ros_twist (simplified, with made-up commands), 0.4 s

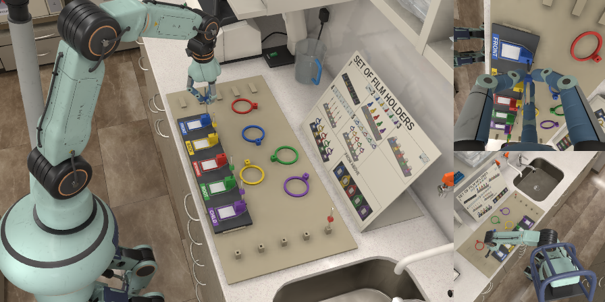R 398 204 126, 1 0 -100, 96 -27 1, 10, tips 0 -15 146, 11 6 147, -11 6 146. Base. Camera 145 -868 1086, 19 65 -74, 96 -29 -1

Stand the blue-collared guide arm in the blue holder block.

twist: {linear: {x: 0.000, y: -0.001, z: -0.025}, angular: {x: 0.02, y: 0.01, z: 0.00}}
gripper: {position: 0.000}
thumb: {thumb_x: 0.000, thumb_y: 0.000, thumb_z: 0.000}
index: {index_x: 0.000, index_y: 0.000, index_z: 0.000}
middle: {middle_x: 0.000, middle_y: 0.000, middle_z: 0.000}
cmd_vel: {linear: {x: 0.000, y: 0.000}, angular: {z: 0.000}}
